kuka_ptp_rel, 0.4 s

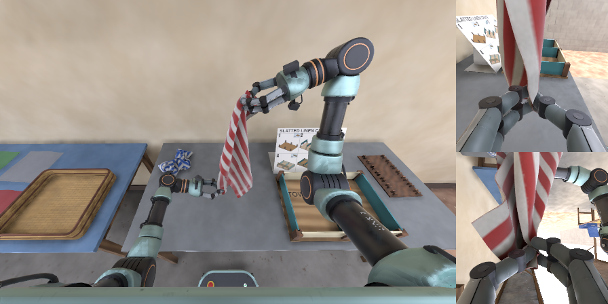R joints 52 5 102 88 -111 -123, 491 -47 647, -7 92 -39, -99 -11 -7, 0, tips 0 -4 142, 12 7 144, -12 7 145. L joints 8 3 78 74 -85 -3, 477 36 203, 7 -94 -33, -100 -7 -1, 0, tips 0 6 145, 12 -3 147, -12 -2 147. Torso joints 872. Base. Head 0 48. Camera 130 0 852, 67 0 -74, 0 -100 0

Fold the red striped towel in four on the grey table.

R: PTP_REL {A1 -2.99, A2 9.00, A3 -0.27, A4 5.53, A5 3.56, A6 1.33}
L: PTP_REL {A1 1.51, A2 7.90, A3 5.12, A4 3.74, A5 -0.68, A6 2.52}
L: GRIP(0.5)
